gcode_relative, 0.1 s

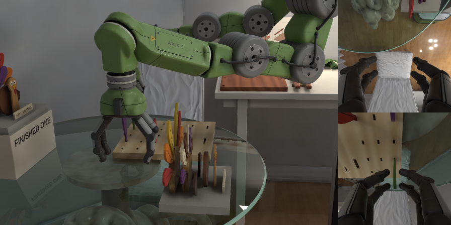R 673 -253 142, -3 -22 -97, 100 0 -3, 19, tips 18 -17 146, 18 18 147, -18 18 147, -18 -18 147. L 503 502 259, 0 0 -100, -100 0 0, 79, tips 18 48 147, 18 -47 147, -18 -47 147, -18 47 147. Base. Camera 267 1365 651, 15 -93 -32, -99 -15 -3

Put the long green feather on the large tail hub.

T1 G91 G1 X-0.1 Y0.2 Z-1.0 A0.0 B0.0 C0.0 S19.4
T2 G91 G1 X0.0 Y0.0 Z0.0 A0.0 B0.0 C0.0 S79.8
